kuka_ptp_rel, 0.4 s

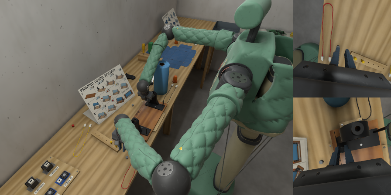R joints 86 15 -116 104 -100 87 3, 622 31 75, 0 -38 -93, -100 0 0, 16. L joints 97 82 -123 122 68 -74 -45, 553 532 122, 0 17 -99, 100 0 0, 17. Torso joints 849. Base. Camera 146 1041 1098, 32 -67 -67, -90 -43 -1

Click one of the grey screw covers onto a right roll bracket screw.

R: PTP_REL {A1 -0.17, A2 0.00, A3 -0.12, A4 -0.16, A5 -0.18, A6 -0.14, A7 -0.07}
R: GRIP(0.0)
